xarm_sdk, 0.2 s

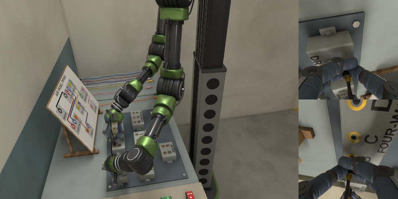R 380 278 70, 7 53 -85, -95 -22 -21, 0, tips 0 -9 143, 12 -5 142, -12 13 147. L 353 461 66, 24 -48 -84, 96 0 27, 0, tips 0 9 144, 12 4 141, -12 -13 147. Base. Camera 168 1103 822, 3 -84 -54, -100 1 -6
right.set_servo_cartesian([379.6, 278.3, 70.5, -165.8, 29.2, -69.8])
right.set_gripper_position(0)
right.move_thumb(0.0, -8.6, 142.9)
right.move_index(11.5, -4.7, 142.1)
right.move_middle(-11.5, 13.2, 146.5)
left.set_servo_cartesian([353.0, 460.7, 65.8, 162.1, 27.6, 81.7])
left.set_gripper_position(0)
left.move_thumb(0.0, 8.6, 143.8)
left.move_index(11.5, 4.4, 141.4)
left.move_middle(-11.5, -13.4, 146.9)
base.move(0.0, 0.0, 0.0)

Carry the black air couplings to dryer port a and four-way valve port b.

right.set_servo_cartesian([378.3, 274.6, 66.8, -166.1, 28.7, -70.0])
right.move_thumb(0.0, 11.7, 132.4)
right.move_index(11.5, -14.6, 135.8)
right.move_middle(-11.5, -11.9, 134.6)
left.set_servo_cartesian([353.3, 459.6, 62.4, 162.3, 27.6, 81.8])
left.move_thumb(0.0, -12.6, 133.2)
left.move_index(11.5, 12.3, 136.7)
left.move_middle(-11.5, 13.8, 133.7)
